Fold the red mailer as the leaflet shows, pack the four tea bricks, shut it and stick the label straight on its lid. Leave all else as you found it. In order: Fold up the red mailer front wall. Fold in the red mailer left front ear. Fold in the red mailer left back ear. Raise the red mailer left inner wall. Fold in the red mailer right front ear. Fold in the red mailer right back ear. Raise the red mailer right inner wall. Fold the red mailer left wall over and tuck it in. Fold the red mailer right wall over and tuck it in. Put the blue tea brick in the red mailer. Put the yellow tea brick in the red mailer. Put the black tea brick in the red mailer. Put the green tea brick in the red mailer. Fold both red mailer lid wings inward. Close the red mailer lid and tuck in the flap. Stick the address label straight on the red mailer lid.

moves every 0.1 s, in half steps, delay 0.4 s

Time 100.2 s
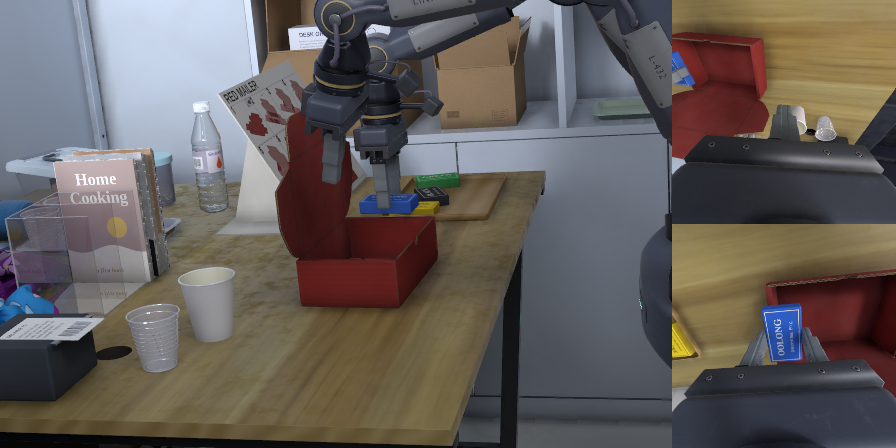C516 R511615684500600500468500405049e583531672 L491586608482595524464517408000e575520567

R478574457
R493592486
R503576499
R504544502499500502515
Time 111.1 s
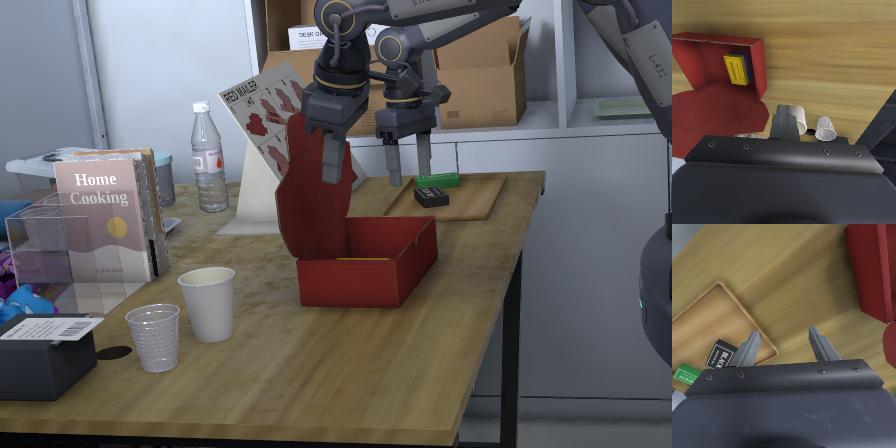C516 R522617727500600500431500428070e586529692 L491586609482595524464517408000e575520567

R524512586502538501500e483532536
R524512586500536500500e484536543
R522512585500534500500
R521510583502534501500
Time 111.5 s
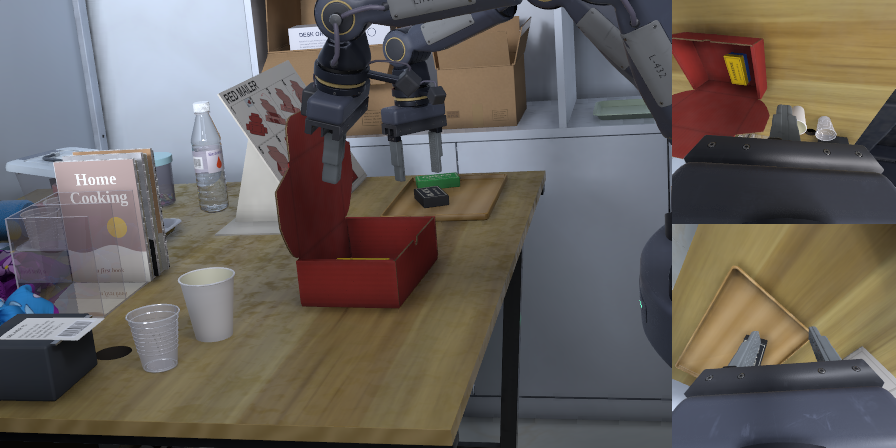C516 R526620746500600500414500450070e583534700 L491586609482595524464517408000e575520567

R514506551502522501500
hold
hold
R501498498
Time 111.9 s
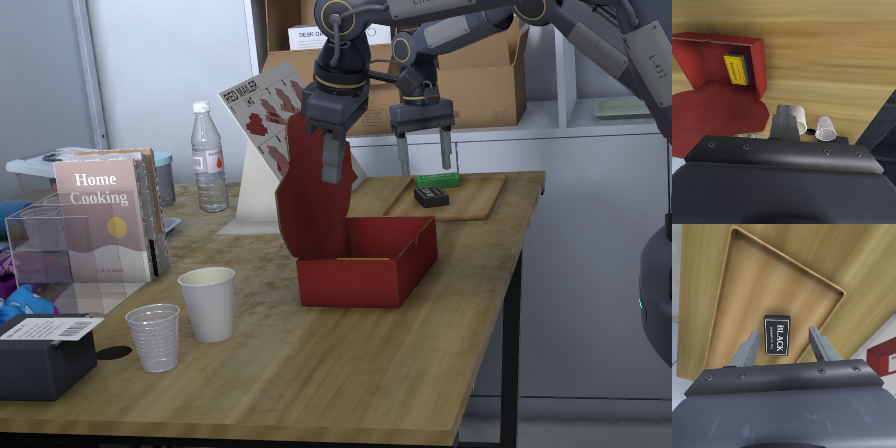C516 R531623765500600500403500475070e580541709 L491586609481595524464517408000e575520567

R500504500
R501532498
R499558497
R501558498
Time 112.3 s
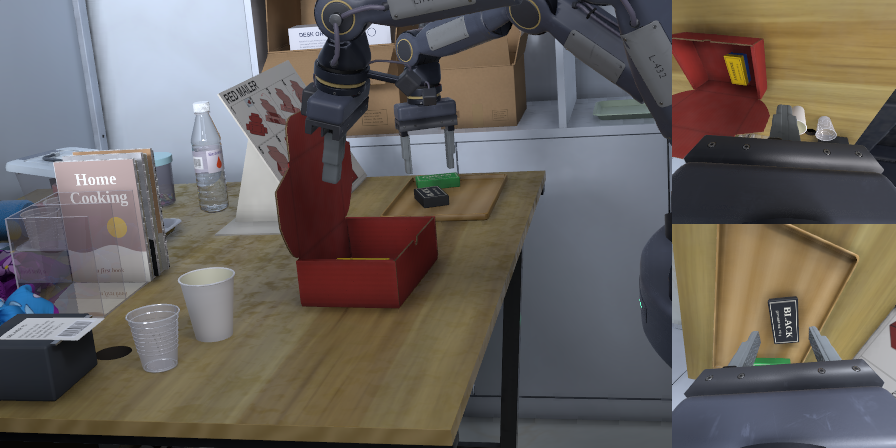C516 R533624772500600500401500485070e580543713 L491586609482595524464517408000e575520567

R501540498
R501520498 L503498499
hold
hold
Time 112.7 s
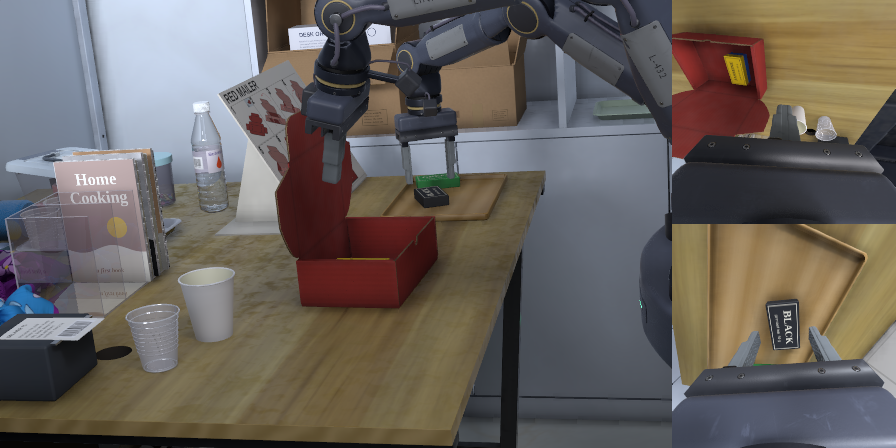C516 R532631772500600500401500485070e578546714 L491586609482595524464517408000e575520567

R503498499500500500460
R503498499500500500460
R503498499500500500460
hold
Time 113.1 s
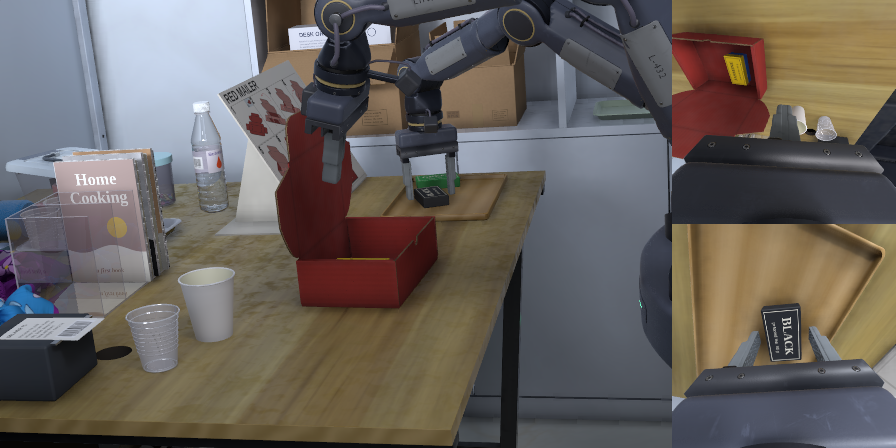C516 R532636772500600500401500485070e577548714 L491586609482595524464517408000e575520567

R500498500500500500460
R500498500500500500460
R503498499500500500490
R503498499500500500490
R503498499500500500490
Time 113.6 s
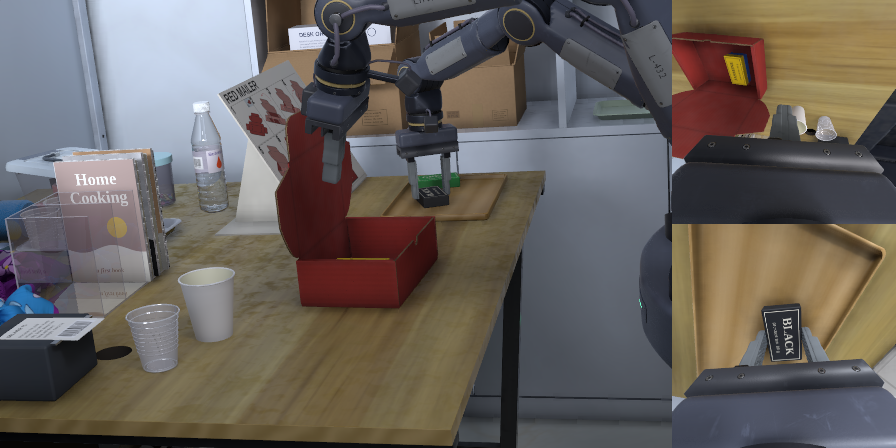C516 R532636772500600500401500484050e577548714 L491586609482595524464517408000e575520567

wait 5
R501456498499496502500
R499416493499488502500
R495414473500476500500
R490436449501468498500
R485464432500464500500
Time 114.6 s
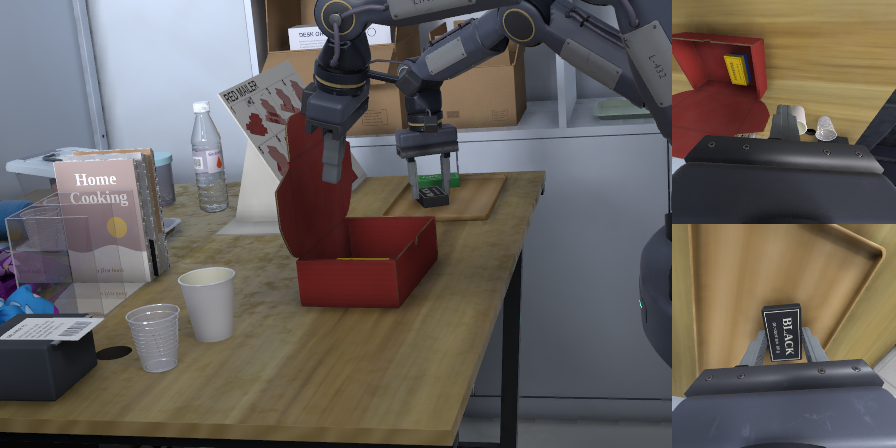C516 R532636772500600500401500484049e577548714 L491586609482595524464517408000e575520567

R483482422500462500500e505472456
R481488416500462500500e504476453
R482490419500464500500
R483490417500462500500
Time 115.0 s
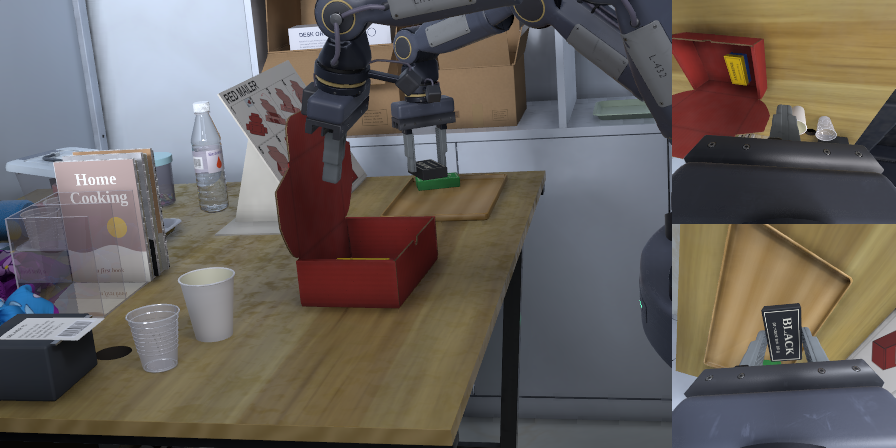C516 R531621766500600500405500469049e582540710 L491586609482595524464517408000e575520567

R482492419500464500500
R482492419498464499500
R481492416498462499500
R483492417500462500500
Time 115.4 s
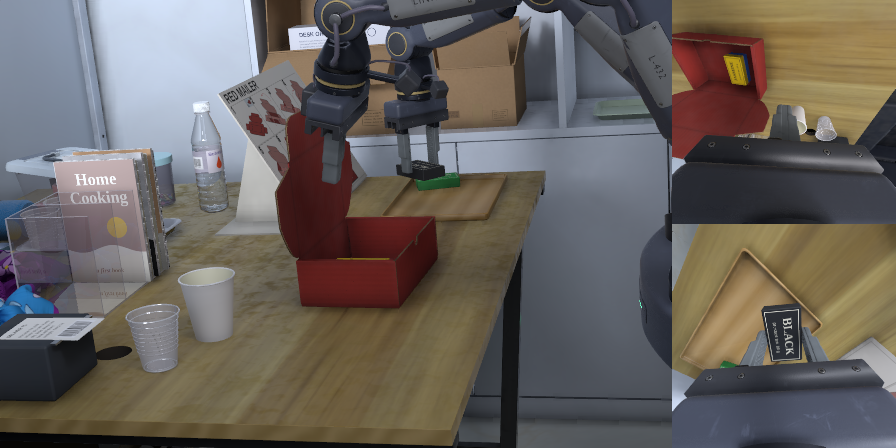C516 R527618749500600500418500443049e584534701 L491586609482595524464517408000e575520567

R481492416500462500500
R480492420500464500500
R477494417500464500500
R473496415499474502500e489504462
